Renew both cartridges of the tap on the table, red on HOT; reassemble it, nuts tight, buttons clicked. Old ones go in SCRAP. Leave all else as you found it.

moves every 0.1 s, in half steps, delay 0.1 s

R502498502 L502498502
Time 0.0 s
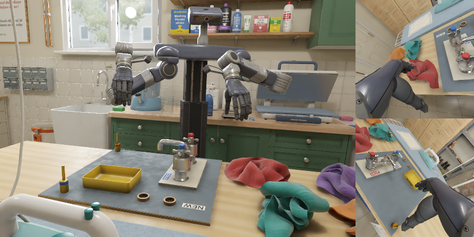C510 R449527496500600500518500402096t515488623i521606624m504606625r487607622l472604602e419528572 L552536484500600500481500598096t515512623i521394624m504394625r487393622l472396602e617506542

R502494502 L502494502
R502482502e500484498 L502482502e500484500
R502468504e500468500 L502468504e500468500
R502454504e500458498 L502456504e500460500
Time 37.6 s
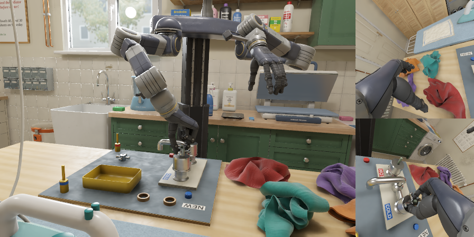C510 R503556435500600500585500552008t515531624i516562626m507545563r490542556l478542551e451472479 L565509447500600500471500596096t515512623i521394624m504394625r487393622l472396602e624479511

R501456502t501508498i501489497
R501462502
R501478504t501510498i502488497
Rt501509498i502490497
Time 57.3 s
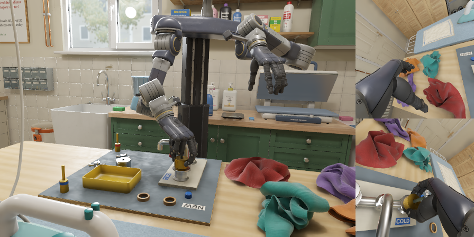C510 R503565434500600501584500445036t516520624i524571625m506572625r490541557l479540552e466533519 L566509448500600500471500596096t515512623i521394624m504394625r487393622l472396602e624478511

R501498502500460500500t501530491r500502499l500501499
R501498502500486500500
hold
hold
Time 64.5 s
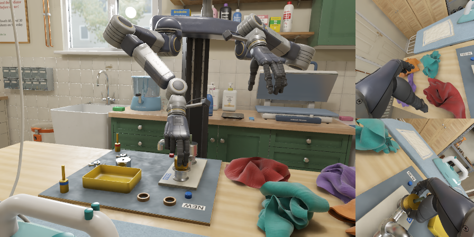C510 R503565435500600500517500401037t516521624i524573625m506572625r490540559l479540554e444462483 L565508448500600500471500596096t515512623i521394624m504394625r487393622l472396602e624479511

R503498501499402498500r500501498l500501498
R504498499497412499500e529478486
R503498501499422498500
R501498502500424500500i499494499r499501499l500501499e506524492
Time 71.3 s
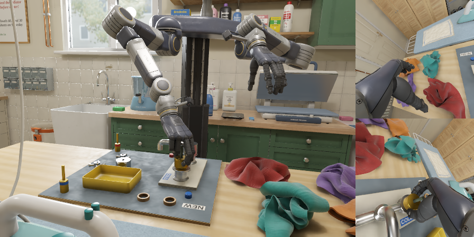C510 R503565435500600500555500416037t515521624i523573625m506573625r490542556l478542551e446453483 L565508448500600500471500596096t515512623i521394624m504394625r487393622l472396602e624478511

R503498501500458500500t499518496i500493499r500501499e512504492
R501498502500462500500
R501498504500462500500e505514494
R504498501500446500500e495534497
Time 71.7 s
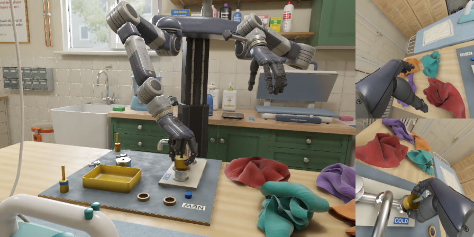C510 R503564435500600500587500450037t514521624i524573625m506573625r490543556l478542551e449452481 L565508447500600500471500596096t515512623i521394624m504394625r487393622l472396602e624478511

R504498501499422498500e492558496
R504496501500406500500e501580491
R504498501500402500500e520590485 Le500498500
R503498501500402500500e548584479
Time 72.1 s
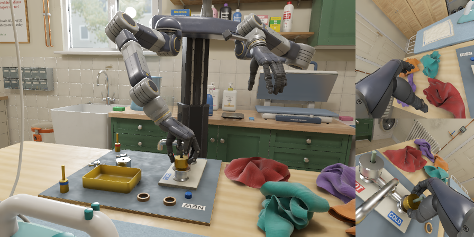C510 R503564434500600500600500503037t513521624i524572625m506573625r490543556l478542551e448463480 L565508448500600500471500596096t515512623i521394624m504394625r487393622l472396602e624478511

R503498503498402501500
R503500503498402501500
R503498503500400500500t502516496
R503498503500400500500
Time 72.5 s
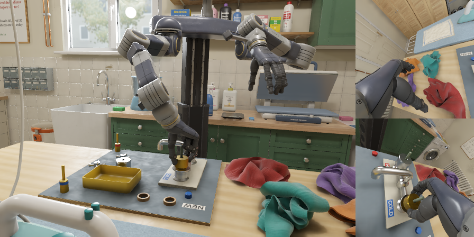C510 R503564434501600500572500570037t513521624i524573625m506573625r490543556l478542551e462476475 L566509447500600500471500596096t515512623i521394624m504394625r487393622l472396602e624478511

R503498503501402502500
R501498504499428503500
R502498506498468501500e528518502
R499498504500492500500
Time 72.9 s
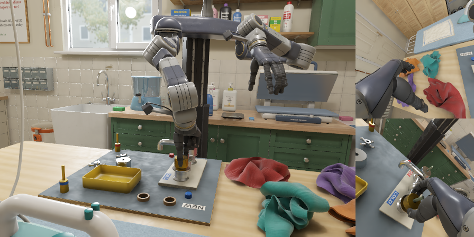C510 R503564434500600500513500599037t514522624i524573626m506573625r490543556l478542551e483481472 L566509447500600500471500596096t515512623i521394624m504394625r487393622l472396602e624478511

R499498504t500510498i499494499m500495499
R501498504498502501500t500502500i500499500m500499500
R501498504498506501500t500499500i500501500m500501500
R501498504500510500500t500498500i500503500m500502500
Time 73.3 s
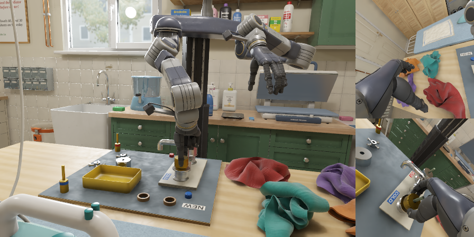C510 R503564434500600500510500600038t514521624i524574626m506574625r490543556l478542551e483482472 L565509448500600500471500596096t515512623i521394624m504394625r487393622l472396602e624478511

R499498504500526500500t500497500i500503500m500503500
R499498504500562500500t500496500i500504500m500504500
R499498504500594500500m500502500r500499501l500499501e394498517
R497498505500608500500t501497500m500501500r500499502l500500503
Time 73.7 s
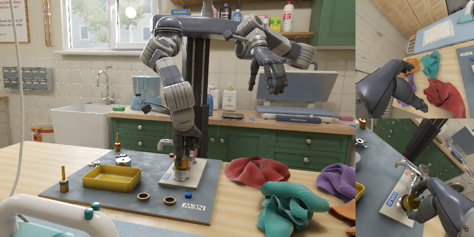C510 R504564434500600500534500594045t514518624i524577626m506577625r490543556l478542551e477482473 L566509447500600500471500596096t515512623i521394624m504394625r487393622l472396602e624478511

R499496504499610498500r500500505l500499503
R501496504497610499500i499500500r500499504l501498506
R504496505499610498500r500498507l501499503
R503496503500610500500r500499505l500500503
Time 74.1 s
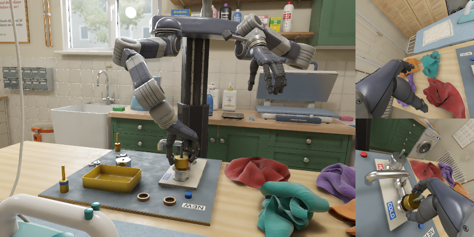C510 R503565434500600500592500540049t515515624i524579626m506578625r490542560l478541555e449480481 L565508448500600500471500596096t515512623i521394624m504394625r487393622l472396602e624478511

R503498503500608500500r500500504l500500502
R501498504499600498500r500500502
R504498505499592498500e519400481 Le500498500
R501498504500566500500l501499501
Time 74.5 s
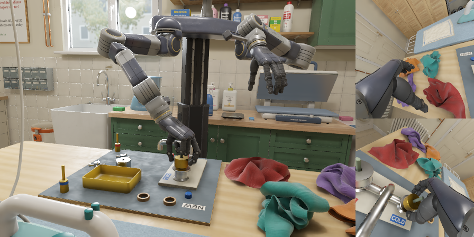C510 R503564434500600501592500462049t515515624i523579626m506578625r490540566l478540558e436470490 L565508448500600500471500596096t515512623i521394624m504394625r487393622l472396602e624478511

R500498500498534501500
R503498501498518501500
R501498504500514500500
R499498503500514500500
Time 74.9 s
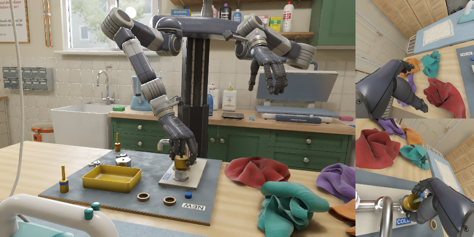C510 R503564435500600500574500433049t515515624i523579626m506578625r490540566l479539559e443455484 L566509447500600500471500596096t515512623i521394624m504394625r487393622l472396602e624478511

R503498503499512498500
R505498503500512500500
R503498501498514501500e525488488
R502496499498514501500e511498494
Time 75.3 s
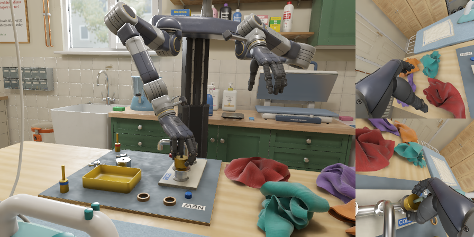C510 R503564435501600501567500426049t515515624i523579626m506578625r490540566l479539559e448451482 L565509448500600500471500596096t515512623i521394624m504394625r487393622l472396602e624478511

R499498503500514500500e496504501
R497500505500516500500e494506502
R499500504501514502500e501506497
R501498504501514502500 Le498508501
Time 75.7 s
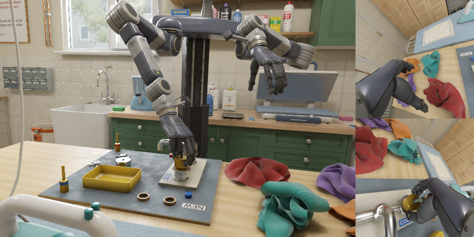C510 R503564434501600500558499419049t515515624i523579626m506578625r490540566l479539559e448451482 L565509448500600500471500596096t515512623i521394624m504394625r487393622l472396602e624478511

R503498503500514500500
R503498503500514500500
R503498501500532500500
R503498501500566500500e500532494
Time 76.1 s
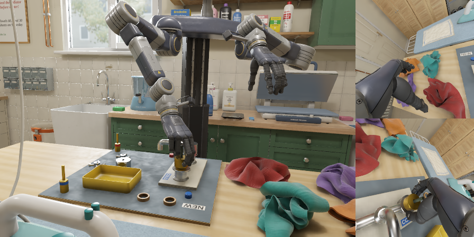C510 R503564435500600500549500413049t515515624i523579626m506578625r490540566l479539559e448452482 L565509448500600500471500596096t515512623i521394624m504394625r487393622l472396602e624479511

R501498502500594500500t500507500i500493500m500493500e496564493
R499500504500606500500t500502500i500499500m500499500e508582487
R500500506500592500500t500507499i500497499m500497499r500500499l500500499
R501500504501548502500t501512498i500496499m500497499r500500497l500500497
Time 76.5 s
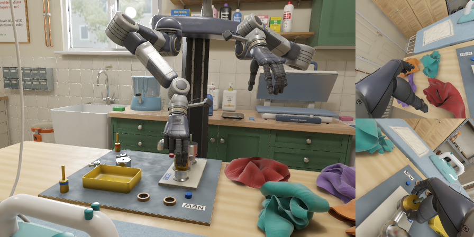C510 R503564434501600500488500401042t515518624i523575626m506575625r490540566l479539559e448463480 L565508448500600500471500596096t515512623i521394624m504394625r487393622l472396602e624478511

Rt501518497i499491499m500492498l501500497
Rt502516497r500500497
R500498500500482500500t503516497i499492499m500492498r500500497l501501498e482508510
R500498500500444500500l500500498e452502528
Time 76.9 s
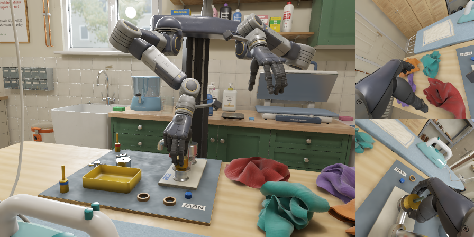C510 R503564435500600500468500405037t514521624i523574625m506574625r490540563l479539556e451467479 L566509448500600500471500596096t515512623i521394624m504394625r487393622l472396602e624478511

R500498500497414499500r500500497l500500498e451470530
R501498502497402499500t501517497r500500497l500500498
R503498501500402500500e505432503
R503498501500402500500m500494499r500501498l500501498
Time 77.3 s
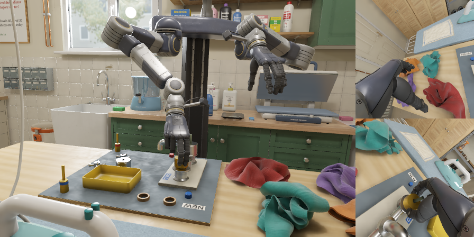C510 R503564435500600500523500403037t516521624i523573625m506572625r490540560l479540554e442462484 L565508448500600500471500596096t515512623i521394624m504394625r487393622l472396602e624479511

R504496501497410499500
R503498501499434498500e527482487
R503498501500454500500t499517496r500501499l500501499
R501498504500464500500e505512494
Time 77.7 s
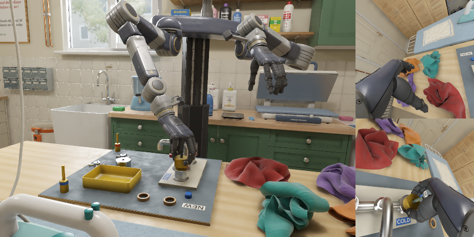C510 R503564434500600500576500435037t516520624i523573625m506572625r490541558l479541552e448451482 L566509447500600500471500596096t515512623i521394624m504394625r487393622l472396602e624479511

R503498503500464500500e496516499
R503498501500460500500r499501499
R504498501499438498500e492548496
R505498503499414498500e491572497
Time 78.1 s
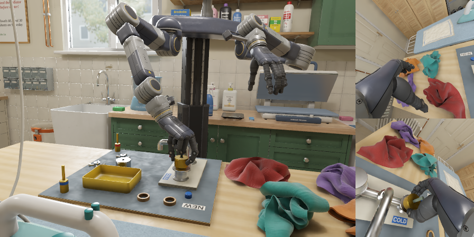C510 R503564435500600500592500460037t515521624i523573625m506573625r490542557l478541551e449453481 L565509448500600500471500596096t515512623i521394624m504394625r487393622l472396602e624479511

R503498503500404500500e507590489 Le500500500
R503498501500402500500e536586480
R501498502500402500500
R503498503500402500500
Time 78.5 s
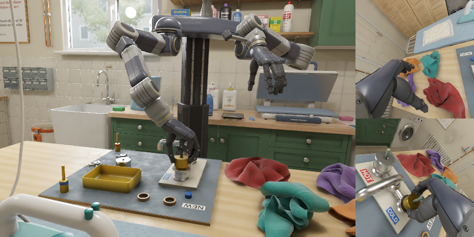C510 R503564434501600500596499528037t515521624i523573625m506573625r490542556l478541551e450470480 L565509447500600500471500596096t515512623i521394624m504394625r487393622l472396602e624479511

R503498503498400501500e605546467
R503498503498400501500
R501498504501402502500
R503498503501408502500
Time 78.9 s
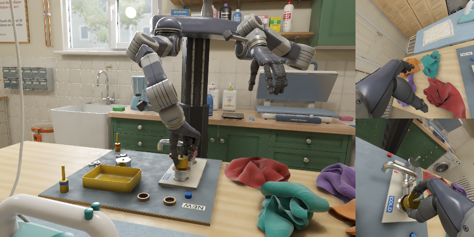C510 R503564434501600500551500586037t515521624i523574625m506573625r490542556l478541551e470478473 L566509447500600500471500596096t515512623i521394624m504394625r487393622l472396602e624478511

R504498505500442500500
R502498506
hold
hold
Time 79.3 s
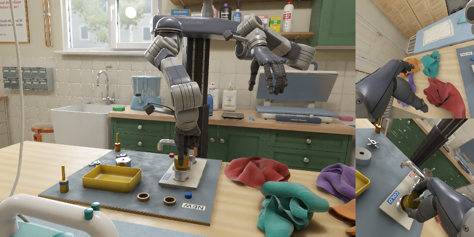C510 R503564434501600500509500600037t515521624i523574625m506573625r490542556l478541551e483481472 L566509448500600500471500596096t515512623i521394624m504394625r487393622l472396602e624478511

hold
hold
hold
R501498508
hold
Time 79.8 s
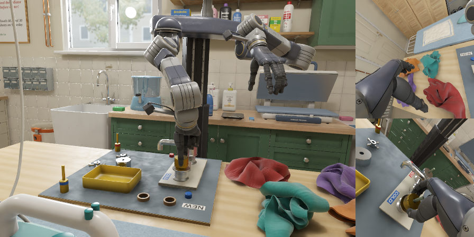C510 R503564434501600500510500600037t515521624i523574625m506573625r490542556l478541551e483481472 L565509448500600500471500596096t515512623i521394624m504394625r487393622l472396602e624478511

hold
hold
Rt500512498i500494499m500494498r500501499
R502498506500504500500t500504500i500498500m500498500r500501500
R502498506500508500500t500499500i500501500m500501500r500499500
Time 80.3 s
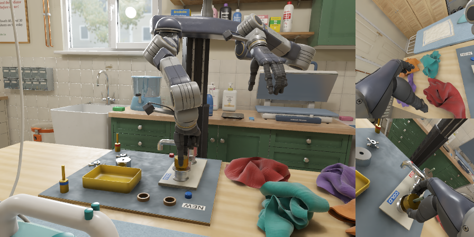C510 R503564434501600500510500599038t515521624i524574625m506573625r490542556l478541551e483480472 L565509447500600500471500596096t515512623i521394624m504394625r487393622l472396602e624478511

R502498506500518500500t500498500i500502500m500502500r500499500
R500500506500554500500t500498500i500504500m500504500
R499500504498590501500t500497500i500505500m500505500
R497498503500606500500i500503500
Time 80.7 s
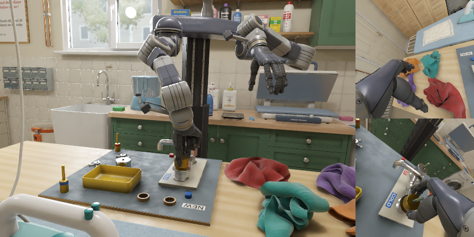C510 R504565435500600500539500592044t514517624i524577625m506576625r490542556l478541551e477480472 L566509447500600500471500596096t515512623i521394624m504394625r487393622l472396602e624478511

R497496503500610500500e384478533
R499496504500612500500r500499502l500499501
R501496504499612498500r500499504l501497503
R503496501499610498500t501499500l501498505e422460544
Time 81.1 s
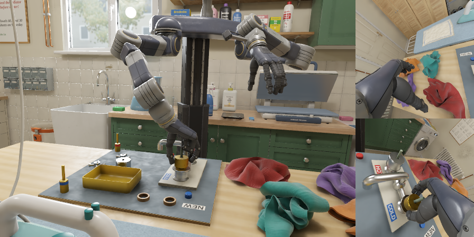C510 R503565435499600500594500534048t514515624i524579625m506579625r490541557l478541552e452475479 L565508448500600500471500596096t515512623i521394624m504394625r487393622l472396602e624478511

R503496501500610500500r500500506
R501498504500610500500l500500502
R501498504497604499500r500500504l500500502
R499498503497570499500
